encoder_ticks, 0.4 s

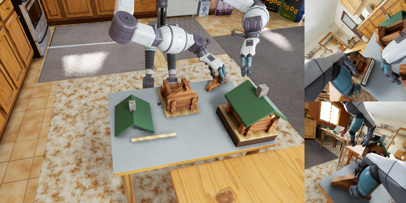R joints 104 2 -116 113 13 -62 112, 474 337 64, 6 33 -94, 82 52 24, 36, tips 21 29 153, 30 86 155, 6 86 154. L joints -5 61 25 132 48 -51 5, 555 442 173, 31 14 -94, -89 38 -24, 36, tips 22 -30 153, 30 -86 154, 5 -86 154. Torso joints 471. Base. Camera 1473 -38 823, -72 -2 -69, -2 100 0
3233,2073,731,3335,2191,1337,3322,36,21,29,153,30,86,155,6,86,154,1986,2743,2334,3550,2596,1465,2100,36,22,-30,153,30,-86,154,5,-86,154,471,0,0,2048

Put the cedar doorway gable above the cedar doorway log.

3207,2079,736,3325,2174,1337,3306,36,21,29,153,30,86,155,6,86,154,1985,2743,2335,3551,2597,1465,2099,36,22,-30,153,30,-87,154,5,-86,154,471,0,0,2048
